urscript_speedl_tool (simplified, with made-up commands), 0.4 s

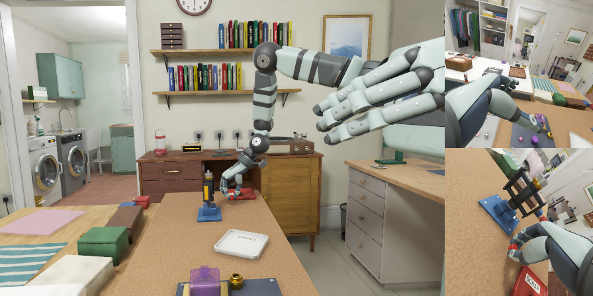R 25 298 905, -1 100 -1, -100 -1 -4, 8, tips 13 28 104, 21 48 106, 5 49 105, -8 34 50. L 132 8 256, -42 48 77, 89 4 46, 81, tips 13 10 103, 18 -89 104, 3 -89 105, -11 -90 102. Base. Camera 338, 0 14 99, 100 2 0

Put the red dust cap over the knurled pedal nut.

right: speedl(in_tool([0.051, 0.061, -0.178, 0.00, 0.00, 0.00]), a=5)
right: rq_move(255)
right: set_thumb([0.000, 0.000, 0.000])
right: set_index([0.000, 0.000, 0.000])
right: set_middle([0.000, 0.000, 0.000])
right: set_ring([0.000, 0.000, 0.000])
left: speedl(in_tool([0.000, 0.000, 0.000, 0.00, 0.00, 0.00]), a=5)
left: rq_move(0)
left: set_thumb([0.000, 0.000, 0.000])
left: set_index([0.000, 0.000, 0.000])
left: set_middle([0.000, 0.000, 0.000])
left: set_ring([0.000, 0.000, 0.000])
set_base([0.000, 0.000, 0.000])
